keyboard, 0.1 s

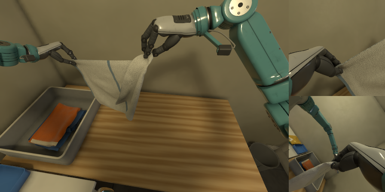R 11 180 350, -55 82 17, -84 -53 -12, 0, tips 16 39 125, 22 51 126, 5 49 125. L -328 310 530, 54 81 25, -22 42 -88, 0, tips 15 -36 125, 22 -51 126, 5 -48 125. Base. Head 6 46. Camera 769, 0 72 70, 100 0 0

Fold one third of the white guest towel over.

R> a2 f2 L> a6 r12 w2 i1 j1
